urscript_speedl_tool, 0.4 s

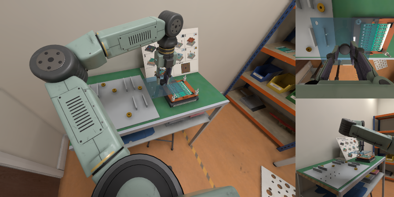R 75 356 445, 0 100 0, 95 0 30, 30. Base. Camera 503, 0 74 67, 100 0 0

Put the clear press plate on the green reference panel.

speedl(in_tool([0.007, 0.222, 0.008, 0.00, -0.01, -0.01]), a=5)
rq_move(255)
set_base([0.000, 0.000, 0.000])
